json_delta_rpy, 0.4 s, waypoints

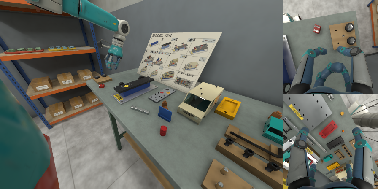R 354 -276 253, 0 0 -100, 0 100 0, 126, tips 0 -73 123, 72 0 123, 0 72 123, -72 0 123. L 452 568 84, -31 15 -94, -41 87 28, 0, tips 0 30 123, 22 0 123, 0 17 79, -40 0 123. Base. Head 42 32. Camera 143 59 251, 63 56 -53, 66 -75 0

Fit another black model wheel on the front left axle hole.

{"right": {"ring": {"ring_x": 0.1, "ring_y": 0.0, "ring_z": 0.0}}, "left": {"position": {"x": -12.0, "y": 68.5, "z": -7.7}, "rotation": {"roll": 25.9, "pitch": 3.9, "yaw": 6.3}, "index": {"index_x": 0.7, "index_y": 0.0, "index_z": 0.5}, "middle": {"middle_x": 0.0, "middle_y": 0.1, "middle_z": 0.2}, "ring": {"ring_x": -0.1, "ring_y": 0.0, "ring_z": -0.1}}}
